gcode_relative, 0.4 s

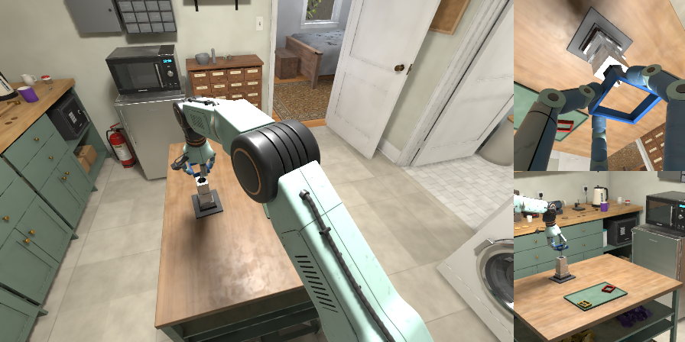R 651 225 211, 17 4 -98, 96 21 18, 40, tips 0 -4 145, 35 19 146, -35 19 146. Base. Head -15 41. Camera 50 188 718, 73 -20 -66, -26 -97 0

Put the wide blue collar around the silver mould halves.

G91 G1 X0.2 Y3.3 Z-42.1 A-0.4 B-0.1 C-4.8 S25.0
